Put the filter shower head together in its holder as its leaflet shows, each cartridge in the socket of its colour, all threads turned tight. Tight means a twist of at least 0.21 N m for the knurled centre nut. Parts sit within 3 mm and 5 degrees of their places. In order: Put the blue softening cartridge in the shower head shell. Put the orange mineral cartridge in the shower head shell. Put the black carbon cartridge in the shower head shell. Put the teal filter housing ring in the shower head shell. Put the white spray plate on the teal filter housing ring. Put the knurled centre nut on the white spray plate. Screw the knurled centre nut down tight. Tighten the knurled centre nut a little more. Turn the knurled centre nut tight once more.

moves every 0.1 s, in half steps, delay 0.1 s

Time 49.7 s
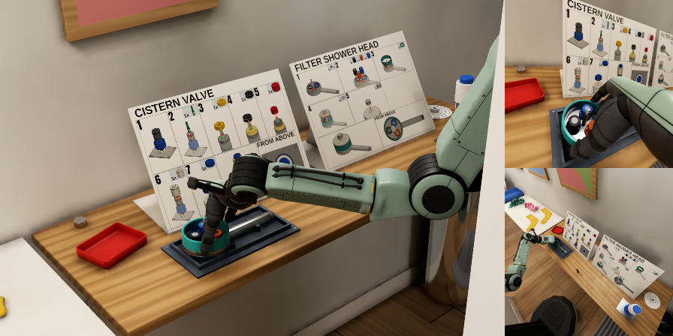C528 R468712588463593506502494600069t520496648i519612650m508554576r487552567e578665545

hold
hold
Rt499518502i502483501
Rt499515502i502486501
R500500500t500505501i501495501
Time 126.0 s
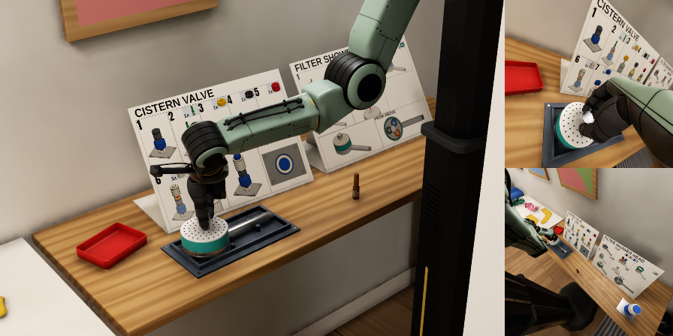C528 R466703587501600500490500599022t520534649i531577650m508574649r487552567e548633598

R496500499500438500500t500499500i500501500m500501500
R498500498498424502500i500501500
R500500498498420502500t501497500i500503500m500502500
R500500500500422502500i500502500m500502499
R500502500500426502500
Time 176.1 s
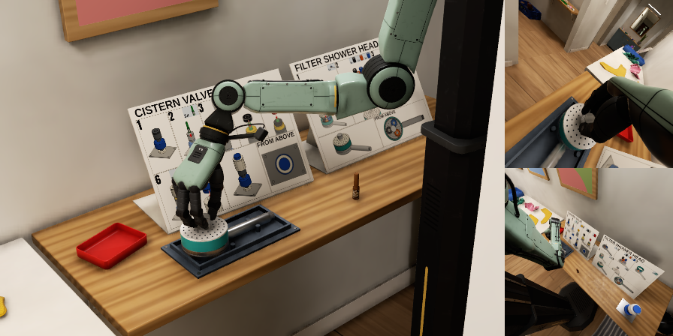C528 R467704587501600500428501430019t521536648i530572649m508577650r487550569e570642618

R498500502500556502500t501508498r500502498
R500500500500552502500t501506499i500499500m499493498
R500500502500550502500t502508499i500498500m500492498
R500500502502550502500t502508499i500498500m500493498
R500500500502550500500t503508498i499497499
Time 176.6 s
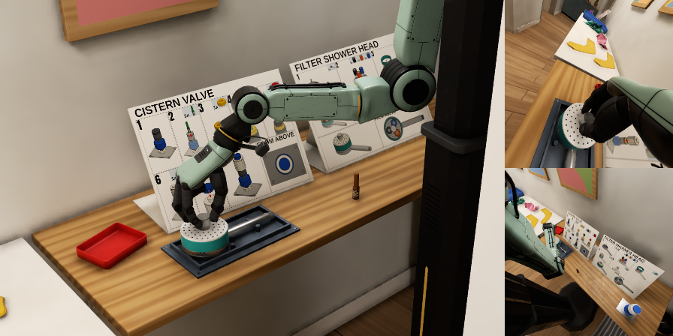C528 R466703587500600500403500474021t518535649i531573650m508577650r486552567e578643617

R500502500500552500500t504508498m500494498
R500502502500552500500t502505498i499499499m500495498r500500501
R500502502500552500500t501506499m500494498r500499501
R500500502500548500500t501508498i499498499
R502500500502544500500t501507498i500499500
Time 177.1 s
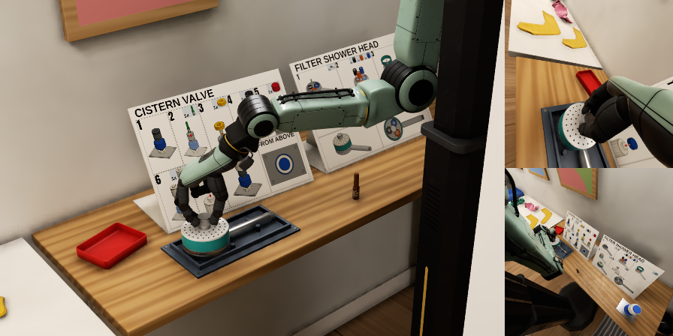C528 R466704587500600500403500522021t520535649i530572649m509577650r487551568e578643616

R502500500502528500500t502508498m499493497
Ri500498500m499492497
R500500500500502500500
Rt503509498i499497499m500492497
Rt503511498i499496499m500492497r500501499
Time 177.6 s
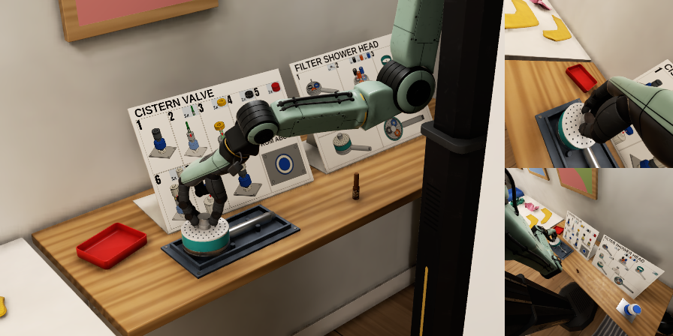C528 R466704587500600500406500534020t519535649i531572650m508576650r486552567e576643614

Rt503513497i499495499m500491496
Rt504521493i498491497m499487494r500500501
R502500500500504498500t505528490i498488496m499484493r500499501
Rt505528490
R500500500500504500500i498487496m500483493r500500499
R500500500500508500500
R500500498500512500500
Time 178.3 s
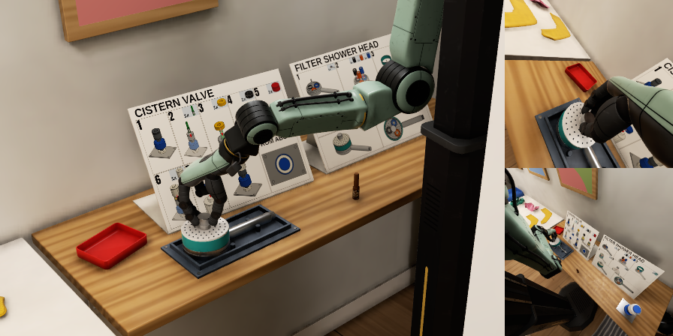C528 R467704587500600500408500538018t519536648i532571650m508576650r486551567e575643614

R500500498500520500500
R500500500500530500500
R500500500500532500500
R502500500500532498500t508528490m499482492
R502500500500534498500
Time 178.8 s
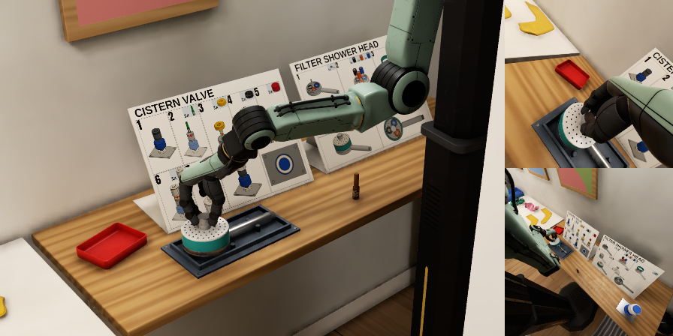C528 R466704587499600500418500558018t517536648i532570650m509577650r486551567e571642611

R502500500502534500500
R502500500502534498500t510528490
R502500502500534498500
R502500502500532498500
R504500501500532498500t512528490m498480491
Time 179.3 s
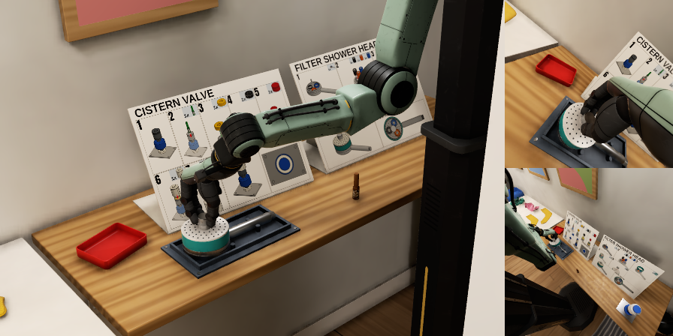C528 R466704587500600500442500582016t522538648i532568649m509577650r486551567e563640606

R507500503500534498500t505526491i497491496
R507500503502534498500
R507502503502534498500
R509502504500534498500i498494498
R509502504500526498500
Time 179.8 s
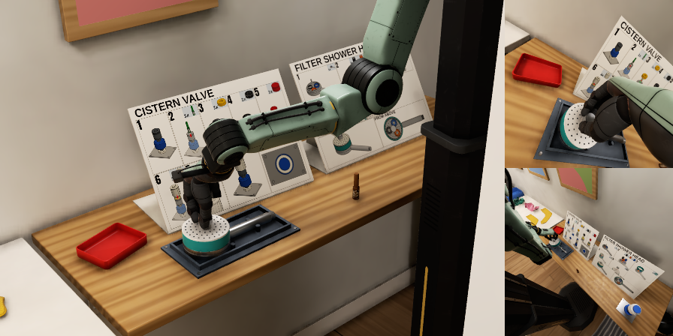C528 R465703587499600500470500595008t527542647i530563647m509575649r486551567e554636600

R509504504500518498500t498522492m498480491
R509504504500514498500t494521491i499495498m498486495
R506504499500512498500t494516493m499493499
R506506497500510498500i499492497m499494499
R506506497500510498500t495516493i499491497m500493498
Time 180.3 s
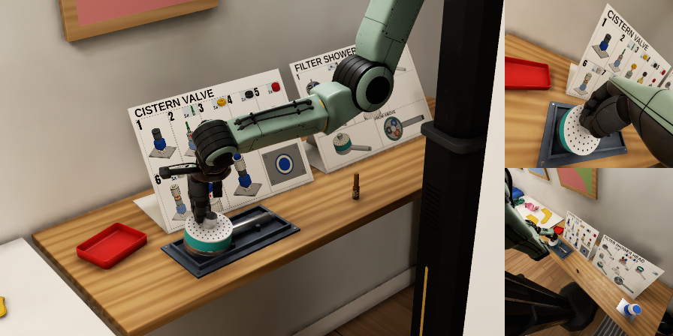C528 R466703588500600501483499598000t528551645i530564648m508565646r486551567e550634599

R506506497498514498500
R506506497498518500500t495517493m499492497
R506506497500516500500i498490497m499491497
R505508495500512498500
R505508495500510498500t496518493
